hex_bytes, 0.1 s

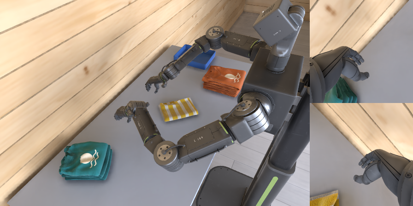R -59 858 1027, -13 99 6, -90 -14 40, 32, tips 13 17 104, 18 62 105, 3 61 106, -10 62 102, -23 64 91. L -200 858 804, -11 99 9, 76 14 -64, 32, tips 13 -17 104, 18 -62 105, 4 -62 105, -11 -62 102, -23 -64 92. Base. Camera 981, -3 68 73, 100 5 0

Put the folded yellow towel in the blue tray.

81E7BC81883F7F778C8F98007E27FE7FF8248008008277F37FF82D7F97FD81D8028008008008008008009A5800800800800800800800800800800800800800800800800800800
